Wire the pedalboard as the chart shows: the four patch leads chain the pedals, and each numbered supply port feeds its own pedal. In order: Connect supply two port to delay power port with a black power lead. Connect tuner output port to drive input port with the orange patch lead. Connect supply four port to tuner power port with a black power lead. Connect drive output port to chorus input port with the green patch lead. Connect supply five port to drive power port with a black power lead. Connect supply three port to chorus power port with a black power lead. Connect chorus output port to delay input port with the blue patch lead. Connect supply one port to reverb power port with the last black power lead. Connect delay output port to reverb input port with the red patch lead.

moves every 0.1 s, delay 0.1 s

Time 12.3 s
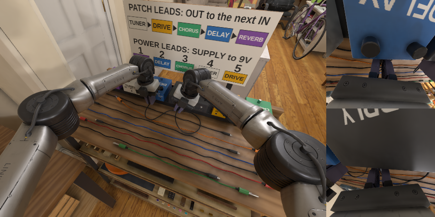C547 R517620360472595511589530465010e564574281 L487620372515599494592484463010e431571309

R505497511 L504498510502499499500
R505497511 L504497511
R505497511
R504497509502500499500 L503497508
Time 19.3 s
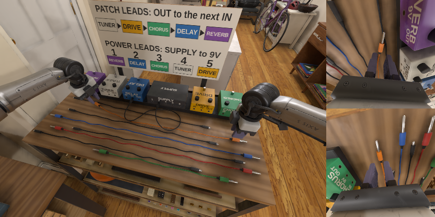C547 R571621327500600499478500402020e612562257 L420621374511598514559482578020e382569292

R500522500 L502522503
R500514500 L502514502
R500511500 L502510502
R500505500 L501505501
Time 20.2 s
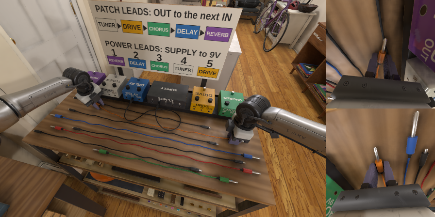C547 R571631327500600500478500402020e612568258 L421631375511598514559482578020e385574294

hold
hold
hold
hold
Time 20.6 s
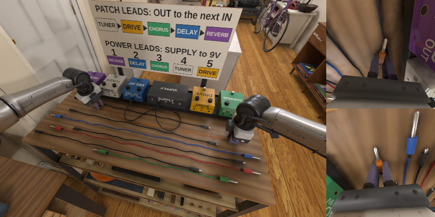C547 R571631327500600500478500402013e612568258 L421631375511598514559482578013e385574294

hold
R498489500e499492500 L500489496500501500500
R495476501500498500500e497485501 L500477492500502500500
R490461503501492501500e495479502 L501462488500506501500
R485457505500485500500 L503457485499510502500
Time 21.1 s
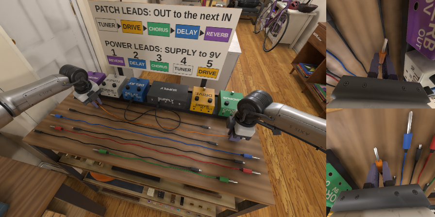C547 R569624327500600500480500402013e611565258 L421625373511598514561482577013e383572293

R479464507500478500500 L506464486499516503500
R475480508500472500500 L509480489498521503500e501487499
R474492508500469500500 L511491492498523503500e505493503
R475497509500469500500 L511497494498524504500e506496503
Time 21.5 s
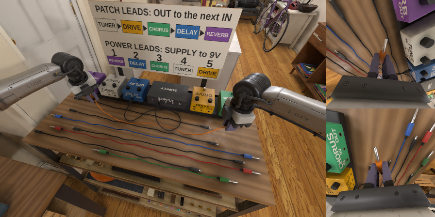C547 R561612330500600500515500401013e607559261 L423612368510599510579486560013e381566290

R475500509500469500500 L511499495499524504500
R475500508500469500500 L511499495499523504500
R475500508500469500500 L511499494498523504500
R475500508500469500500 L511499494498523503500
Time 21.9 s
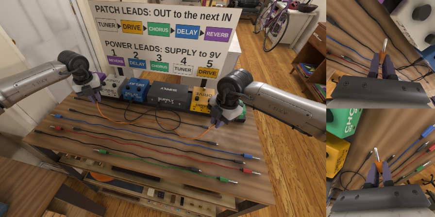C547 R550611333500600500557500418013e599560266 L428612365507600505595492530013e383565292

R474499509500469500500 L510499495499523503500
R474499509500469500500 L510499495499523504500
R470501511500470500500 L512500496499522504500
R468504513501473500500 L515503499499520503500
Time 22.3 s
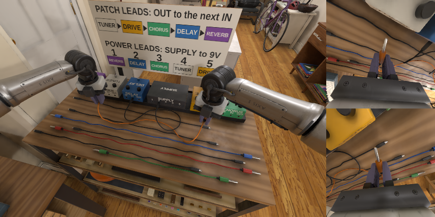C547 R539611337500600500587500450013e590562272 L432611363503600502600497497013e386564294

R476513514501480500500 L513514504499515502500
R489523514500488500500 L508523509499509501500
R498524510500494500500 L505524508500505501500
R501516506501497500500 L503517506
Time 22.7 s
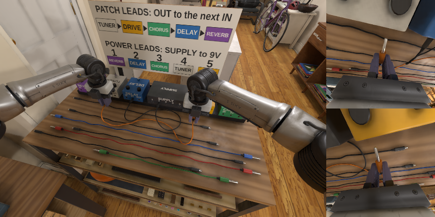C547 R531618343500600500597500474013e579566276 L437618365500600500597500478013e391566297

R501508503 L501508503500501500500
R500503502 L500503502
R500501501500500500500
hold
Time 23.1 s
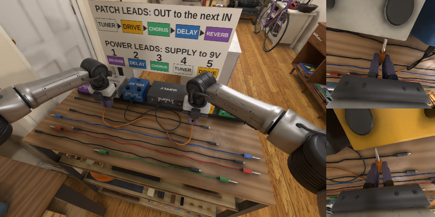C547 R531621344500600501597500476013e578569277 L437621367500600500597500476013e393569298

hold
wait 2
R500499503 L500500503
R501499505 L501500505
R501499507 L502500507
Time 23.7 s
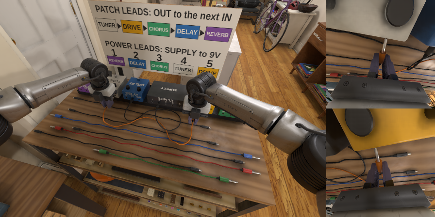C547 R531621344500600501597500476013e578569277 L437621367500600500597500476013e393569299

R502500508 L502500507
R502500509 L502500509
R502500509500499500500 L502500510
R503499512 L503499512501500500500
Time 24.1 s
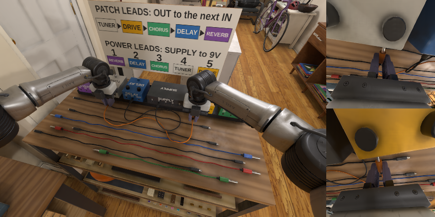C547 R532621347500600500597500476013e575569278 L438621370500600500597500476013e396569300

R504498514 L503498513
R504498515502500499500 L503498514
R504497515 L504497515502500500500
R504497515 L504497515
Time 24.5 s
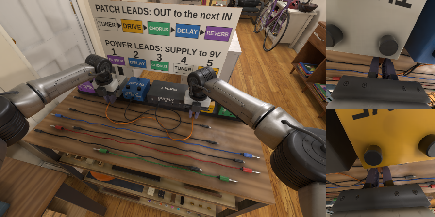C547 R533621352500600500597500477013e570570280 L439621374500600500597500476013e402569303

R504496517 L504496517
L503496514
R502496509
hold
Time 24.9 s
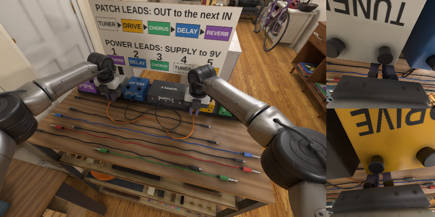C548 R534621355500600500597500477013e566571281 L440621377500600500597500476013e405570305

hold
R501498504502500500510 L501498504502500499510
R500499501502500500507 L500499500502500499507
L500500500
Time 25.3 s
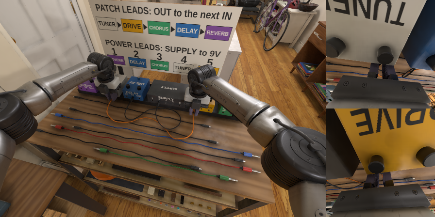C547 R534621354500600500597500477013e568571280 L440621377500600500597500476013e404570304

R500499501
L500499500
hold
hold
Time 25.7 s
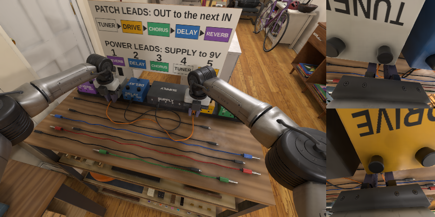C547 R534621354500600501597500477020e568571280 L440621377501600501597500476020e403570303

hold
hold
hold
R499490496 L499490496
R499480491500502500497 L496480493500498500497e491485495
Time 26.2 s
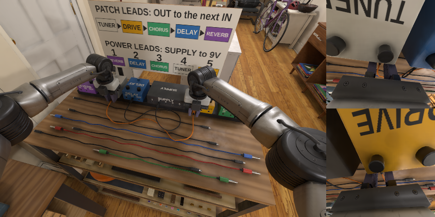C547 R534621354500600501597500477020e568571280 L440621376501600502597500476020e403570303

R501476489500511500500 L487475494501490498500e484485492
R503480489500520500500 L476480496502481496500
R505488491499526501500 L468488500502474494500
R506495493499529501500e509492497 L466496503503471494500
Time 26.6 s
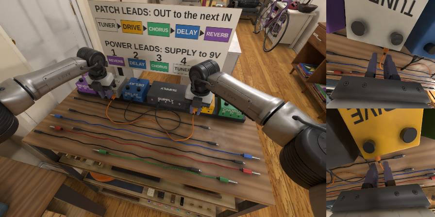C547 R534612350501600502593500463017e574565278 L435612374503600504599497490019e396565300

R507500495499531500500 L466501505503470493500
R507499495500531500500 L466501506503470493500
R507500495500530500500 L465500506504470493500
R507500495500530500500 L465499506504471494500
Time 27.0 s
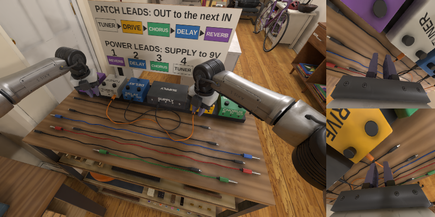C547 R537611348501600501568500427017e577563277 L420612376510599510594487532017e387566295

R507500495500531501500 L465500505503471494500
R507500495500531501500 L465500506503470493500
R508500495500531500500 L464500506504470493500
R507500494499530500500 L465500506504471494500
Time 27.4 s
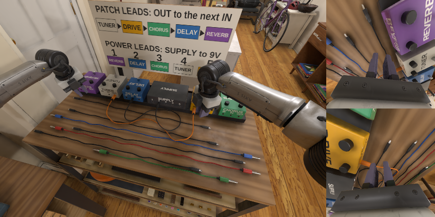C547 R540611346500600501530501405017e582562275 L406611379512597520570477567017e380568290

R507500495499529501500 L468501505503473494500
R507500496500527500500 L472501504503476495500
R505500497500521500500 L480500503502483497500
R503500497500513500500 L488499502501490498500
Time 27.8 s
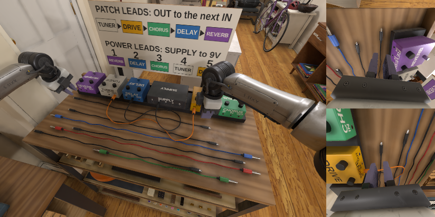C547 R543611343500600500488500401017e585561274 L392612381511595529537469587017e375569286

R502500499500507500500 L495500501501495499500
R501499500 L498500501
hold
hold
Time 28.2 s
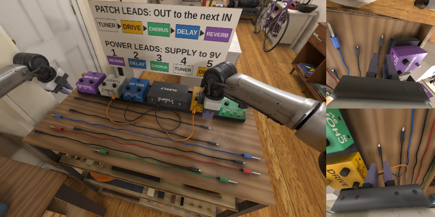C547 R544611343500600500475500403017e586561273 L389612381509594532528467590017e374569285

L500500500
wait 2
R500512500500501500500 L501511504e504501503
R501525500e501509501 L502523508500499500500e509505508
R501535499500501500500 L503532511
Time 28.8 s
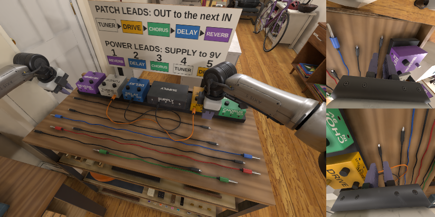C547 R543612343500600500475500403017e586561273 L389613382510594532528467590017e375569286

R501535500500501500500 L503534511500498500500
R500530500 L503529510
R500522500 L502521507
R500515500 L501514505
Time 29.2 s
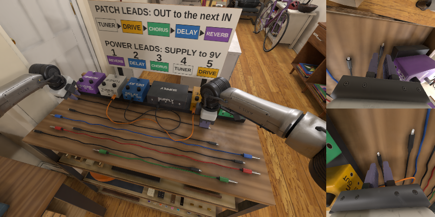C547 R544626343500600500474500403017e586568274 L390626386509594532526467591017e380574291

R500511500 L501509504
R500505500 L501505502
hold
hold
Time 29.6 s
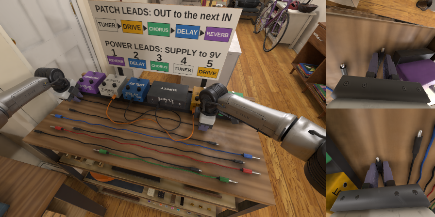C547 R544631343500600500474500403017e586570274 L390630388509594532526467591017e382576292

R501500500500501500484 L501502500500500500495
hold
hold
hold
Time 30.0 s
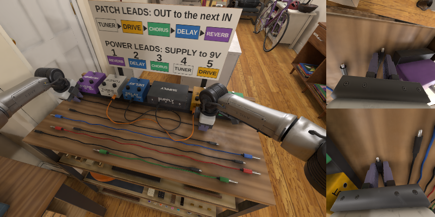C547 R544631343500600500473500404017e586570274 L390630388509594532526467591014e382576292

hold
hold
hold
L500501499498500500500
L500501497496500501500
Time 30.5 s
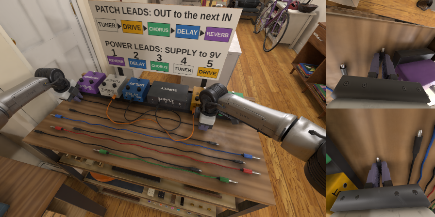C547 R544631343500600500473500404010e586570274 L390630388509594532526467591012e382576292

L499502495494500502500
L499502493492500502500
L498502493492500502500
L498502494493500502500
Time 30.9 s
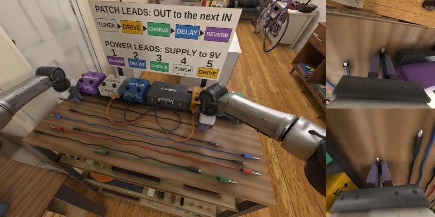C547 R544631343500600500473500404010e586570274 L390631386507597524527475593012e385576294

L499501496495500502500
L500501498
hold
L500501499500500500494
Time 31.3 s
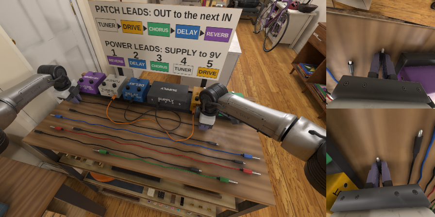C547 R544631343500600500473500404010e586570274 L390631385505598517527482595012e387576295

L500501499500500500488
hold
hold
hold
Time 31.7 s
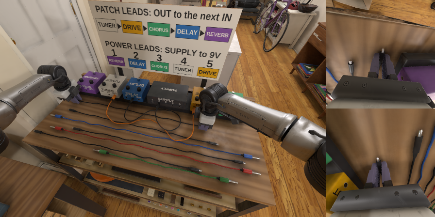C547 R544631343500600500473500404010e586570274 L390631385505598517527482595012e387576295

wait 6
R500500499
hold
hold
hold
R499490498500499500500 L500491496500501500500
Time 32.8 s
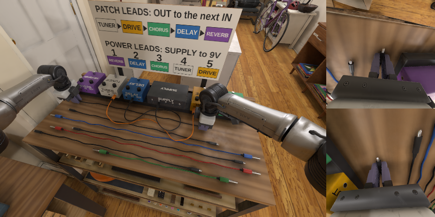C547 R544631343500600500473500404010e586570274 L390631385505598517527482595010e387576295

R496479496500497501500 L501480491500502500500
R491465495501494501500 L504465485500505501500
R486459495502490501500 L509458482498510502500
R483463498503482502500 L515464484497518504500
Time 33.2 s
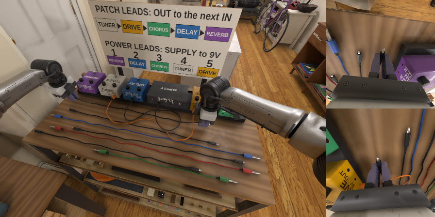C547 R541621341499600501479501402010e587566274 L391621380504598517532483593010e382572292

R482476502504475503500 L521476487497524505500
R481488505505472503500 L525488491496527505500
R481496506506472503500 L526495494496527505500
R482500507505471504500 L526499496496527506500e511493506
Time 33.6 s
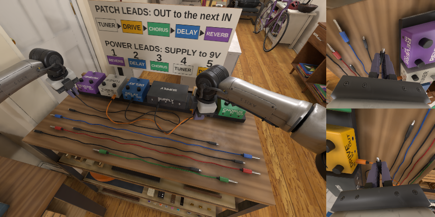C547 R534612342494600506514507401010e586561274 L399612375502599511563490577010e380566290

R483500507505471504500 L525499496497528506500
R482500508506471503500 L525498496497528506500
R482500507506471503500 L524499496496527506500
R482500507506472503500 L524499496496527506500
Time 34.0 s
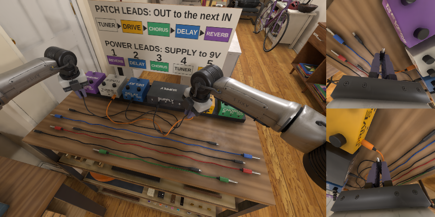C547 R526612345486598510553516417010e583564275 L410611373497600507589500546010e384564293

R482499507506472504500 L524499496496527506500
R481500507505471504500 L525499496497527506500
R481501507505472503500 L526499496497527506500
R477502508505474503500 L530501496497526505500
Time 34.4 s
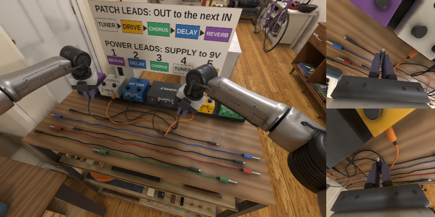C547 R519612348476597509581525446010e578568277 L420611372490599504599510508010e389563296

R476505511505477502500 L531505498497522505500
R480514513504483502500 L523515503498516503500
R487521514502490501500 L510523508498509502500
R494521510501495501500 L501522508499504501500
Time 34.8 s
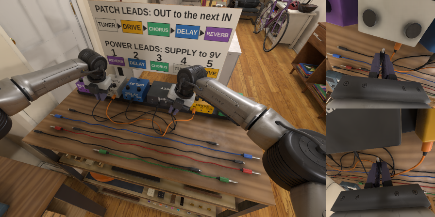C547 R510616353471595507592530474010e568572280 L431615372485599504597515480010e396564299

R496514506 L500514506500502500500
R499508504501499500500 L500507504501501500500
L500503502
hold
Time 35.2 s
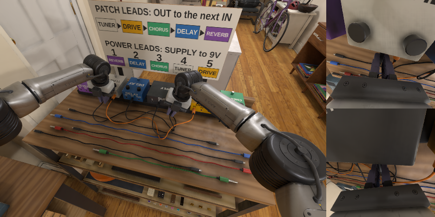C547 R508621355470595507592531477010e563576281 L431620374485599504596516477010e399567301

R500500500
hold
L500500500
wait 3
R500500503 L501500503
R501499506 L501500506
R501499507 L502499507
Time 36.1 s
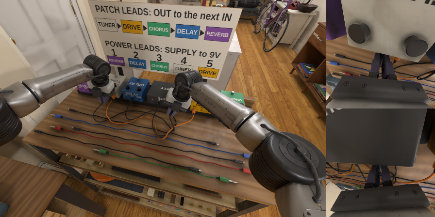C547 R509621356470595507592531477010e562576281 L431621375485599504596516477010e399567301

R501499507 L502499507
R502499508501500499500 L502499508
R503497510 L502498509501501500500
R503497512 L502497512
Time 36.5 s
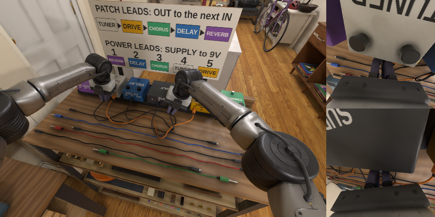C547 R509621358470595507592530477010e558576282 L432620377485599504596516477010e403567303

R503497512 L502497512502500500500
R503497511 L502497511
hold
hold
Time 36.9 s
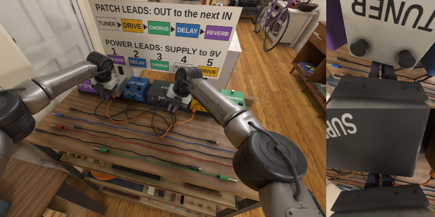C547 R510621360471595507593530478010e553576282 L432620379484599504596516476010e406568304

R501498504502500500510 L501499503502500499510
R500500500502500500507 L500500500501500499507
L500500499
hold
